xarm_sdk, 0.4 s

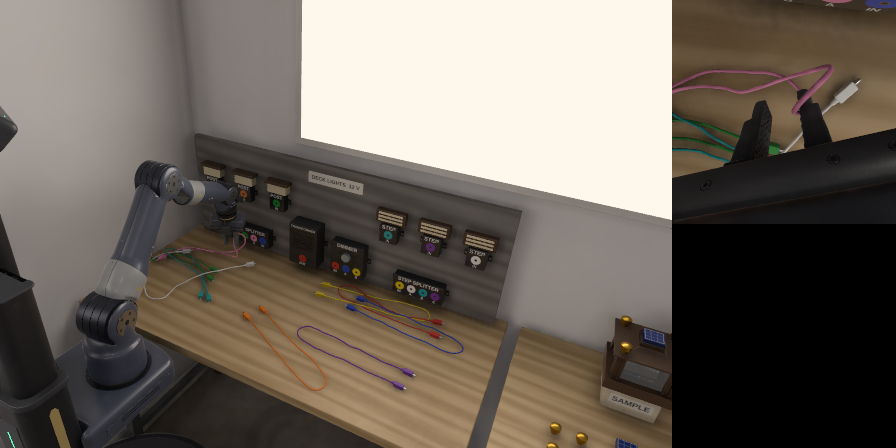R 648 82 86, 21 10 -97, 40 -92 0, 27. Base. Camera -563 -925 1037, 78 38 -49, 46 -89 4
arm.set_servo_cartesian([648.4, 82.3, 85.5, -179.8, -13.5, 23.5])
arm.set_gripper_position(212)
base.move(0.0, 0.0, 0.0)

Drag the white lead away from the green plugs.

arm.set_servo_cartesian([616.1, 74.2, 122.4, -179.9, -1.9, 5.3])
arm.set_gripper_position(235)
